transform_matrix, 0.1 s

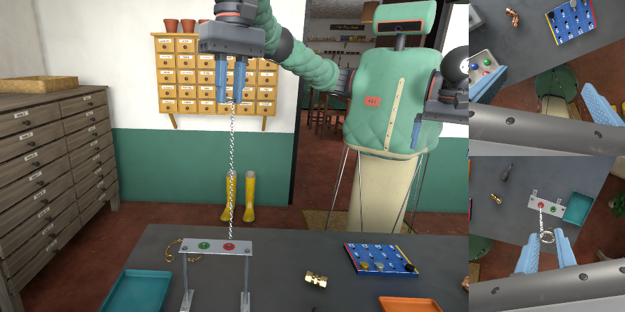R 1074 -50 482, 10 3 -99, 93 -35 8, 23. L 588 256 335, 0 0 -100, 0 -100 0, 110. Camera 1475 302 551, -72 -61 -33, -65 76 2
right matrix: 0.342 0.935 0.098 1.074 0.938 -0.346 0.026 -0.050 0.058 0.083 -0.995 0.482; gripper: 0.023
left matrix: 1.000 0.000 -0.002 0.588 0.000 -1.000 0.000 0.256 -0.002 0.000 -1.000 0.335; gripper: 0.110

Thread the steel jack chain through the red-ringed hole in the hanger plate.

right matrix: 0.342 0.935 0.098 1.074 0.938 -0.346 0.026 -0.052 0.058 0.083 -0.995 0.481; gripper: 0.019
left matrix: 1.000 0.000 -0.001 0.588 0.000 -1.000 0.001 0.256 -0.001 -0.001 -1.000 0.335
